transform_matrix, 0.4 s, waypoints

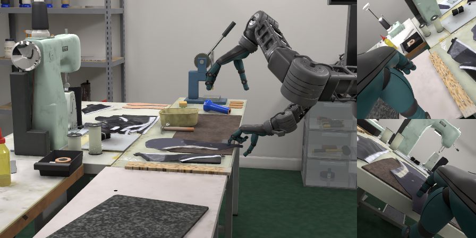R 485 -248 -3, 51 1 -86, 86 1 51, 42, tips 15 9 124, 15 88 125, 6 44 75, -10 40 66. L 503 139 310, 0 0 -100, -100 0 0, 96, tips 15 12 123, 21 -106 124, 4 -106 125, -13 -107 122. Base. Camera 380 1793 560, 17 -96 -21, -99 -17 1
right matrix: -0.007 0.862 0.508 0.485 1.000 0.005 0.006 -0.248 0.002 0.508 -0.862 -0.003; gripper: 0.042; thumb: 0.015 0.009 0.124; index: 0.015 0.088 0.125; middle: 0.006 0.044 0.075; ring: -0.010 0.040 0.066
left matrix: 0.000 -1.000 0.000 0.503 -1.000 0.000 -0.001 0.139 0.001 0.000 -1.000 0.310; gripper: 0.096; thumb: 0.015 0.012 0.123; index: 0.021 -0.106 0.124; middle: 0.004 -0.106 0.125; ring: -0.013 -0.107 0.122
base: 0.000 0.000 0.000

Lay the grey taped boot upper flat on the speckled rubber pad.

right matrix: -0.014 0.699 0.715 0.471 1.000 0.007 0.013 -0.246 0.005 0.715 -0.699 -0.017; gripper: 0.027; index: 0.016 0.075 0.125; ring: -0.010 0.041 0.066
left matrix: -0.001 -1.000 -0.001 0.503 -1.000 0.001 0.000 0.139 0.000 0.001 -1.000 0.309
